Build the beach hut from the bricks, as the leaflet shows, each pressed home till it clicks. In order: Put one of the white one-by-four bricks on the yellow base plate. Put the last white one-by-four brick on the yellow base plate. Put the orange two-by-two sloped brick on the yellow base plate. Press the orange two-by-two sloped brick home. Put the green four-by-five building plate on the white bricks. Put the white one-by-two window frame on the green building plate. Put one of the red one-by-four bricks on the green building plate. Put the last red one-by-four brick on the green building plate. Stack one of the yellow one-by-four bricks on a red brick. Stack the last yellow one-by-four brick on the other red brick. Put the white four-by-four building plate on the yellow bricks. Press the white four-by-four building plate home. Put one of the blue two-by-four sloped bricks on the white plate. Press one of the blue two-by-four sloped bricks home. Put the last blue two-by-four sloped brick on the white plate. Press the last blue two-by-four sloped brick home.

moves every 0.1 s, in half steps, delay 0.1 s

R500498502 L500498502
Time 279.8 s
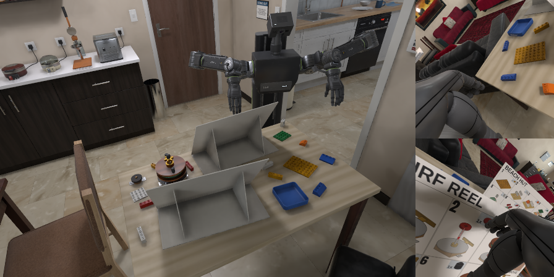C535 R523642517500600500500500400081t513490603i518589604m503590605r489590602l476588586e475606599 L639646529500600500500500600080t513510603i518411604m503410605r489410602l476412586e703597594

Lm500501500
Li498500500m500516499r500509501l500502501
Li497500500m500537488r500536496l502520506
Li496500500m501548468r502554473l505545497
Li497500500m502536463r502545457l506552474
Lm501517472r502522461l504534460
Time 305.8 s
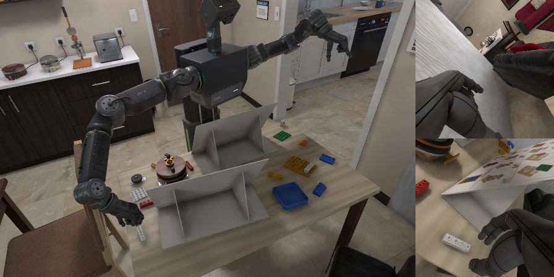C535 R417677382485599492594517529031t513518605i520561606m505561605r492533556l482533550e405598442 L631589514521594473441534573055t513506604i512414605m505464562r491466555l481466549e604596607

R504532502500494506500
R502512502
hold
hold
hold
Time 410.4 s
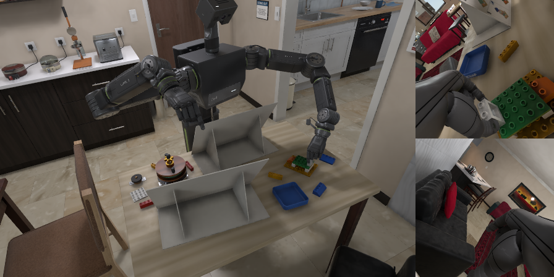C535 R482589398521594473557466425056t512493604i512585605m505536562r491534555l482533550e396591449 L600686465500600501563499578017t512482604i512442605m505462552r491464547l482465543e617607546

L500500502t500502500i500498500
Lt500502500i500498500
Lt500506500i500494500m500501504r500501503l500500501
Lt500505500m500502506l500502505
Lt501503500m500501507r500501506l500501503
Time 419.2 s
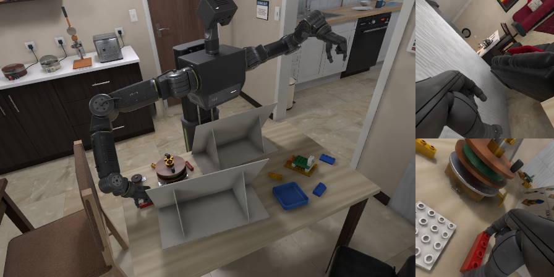C535 R418697425500600500591499542042t513502605i513574608m505537553r492535548l482534543e388604464 L628589510521594473443534575026t513488604i512434605m505464562r491466556l482467550e604596603

hold
R500480502
R508456502
R534434502500506500500
R566424503500512500500
R594422505500518500500
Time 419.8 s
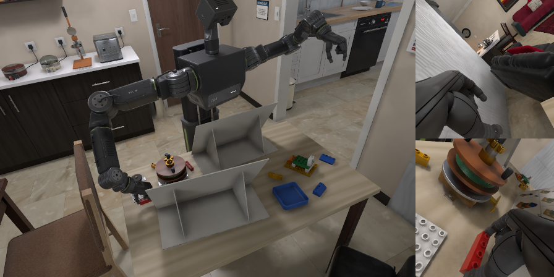C535 R420690424500600500591500540042t513502605i513574608m505537553r492536547l482535543e386602468 L628589510521594473443534575026t513488604i512434605m505464562r491466556l482467550e604596603

R610424505500522500500
R616426505500522500500
R616426505500522498500
R616424505500522498500
R616426507500522498500e508494482
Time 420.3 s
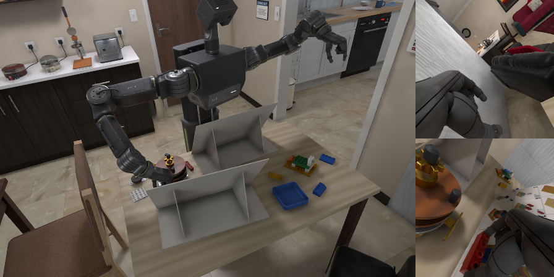C535 R446672425499600500597501524042t513502605i513574608m505537553r492536547l482535543e385597470 L628589510521594473443534575026t513488604i512434605m505464562r491466556l482467550e604596603

R616426507500522498500e510498472
R616426505500522498500e516500460
R616426505500522498500
R616426505500522498500
R616426505500522498500
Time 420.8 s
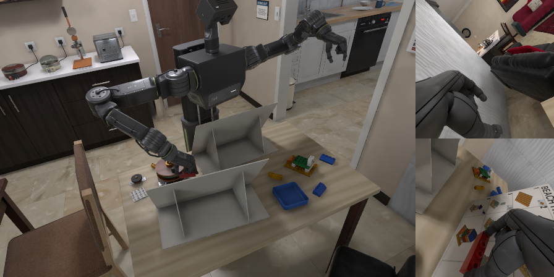C535 R469658426499600500600501510042t513502605i513574608m505537553r492536547l482535543e387597464 L628589510521594473443534575026t513488604i512434605m505464562r491466556l482467550e604595604

R616426507500522498500
R616426507500522498500
R616428509500522498500
R618438511500524498500
R622452517500524498500
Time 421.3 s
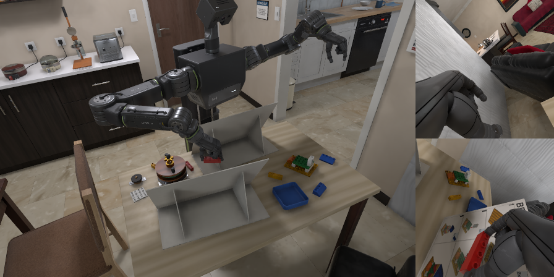C535 R494642426499600500600501494042t513502605i513574608m505537553r492536547l482535543e398596446 L628589510521594473443534575026t513488604i512434605m505464562r491466556l482467550e604595604

R626476527500526498500
R626498537500526498500e623492413
R622524545500524498500e631496423
R616542549500524498500
R612554551500522498500
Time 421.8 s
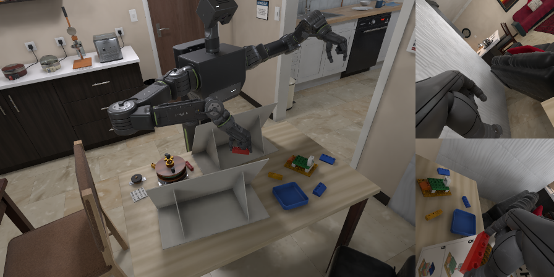C535 R521640432499600501597501475042t513502605i513574608m505537553r492536547l482535543e422595426 L628589510521594473443534575026t513488604i512434605m505464562r491466556l482467550e604595604

R610558553500522498500
R610560553498522498500
R608562553498522498500t503528497i500483499r500501499
R608562553498522498500e652546503
R608562553500522498500e646542515
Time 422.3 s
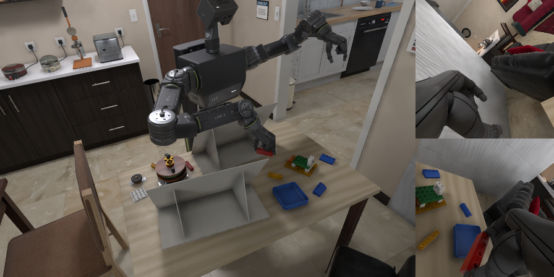C535 R546652443499600501592501460041t513502605i513574608m505537553r492536547l482535542e454601417 L628589510521594473443534575026t513488604i512434605m505464562r491466556l482467550e604595604

R608560553500524498500e648524527
R608562551500522500500t501527498i501483500e648508539
R608560551498522500500e642502549
R606560549498522500500e633516561
R606560549498522498500e623534573
